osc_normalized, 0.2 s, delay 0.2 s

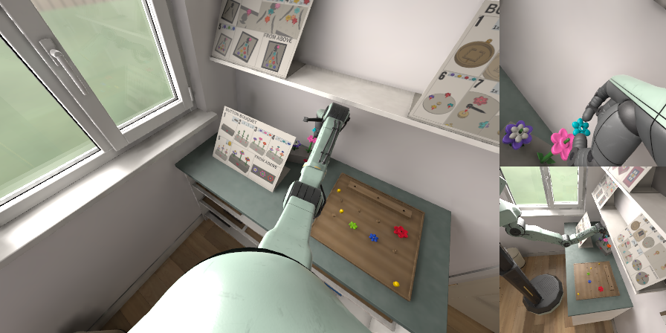R 830 -338 1031, 17 -5 -98, 95 -27 18, 13, tips 23 33 129, 24 78 131, 8 53 76, -13 51 68. Base. Camera 107 0 1618, 64 0 -77, 0 -100 0

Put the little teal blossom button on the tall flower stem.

[0.004, 0.004, -0.081, 0.010, 0.026, -0.001, 1.00, 0.000, 0.000, 0.000, 0.000, 0.000, 0.000, 0.000, 0.000, 0.000, 0.000, 0.000, 0.000, 0.000, 0.000, 0.000]
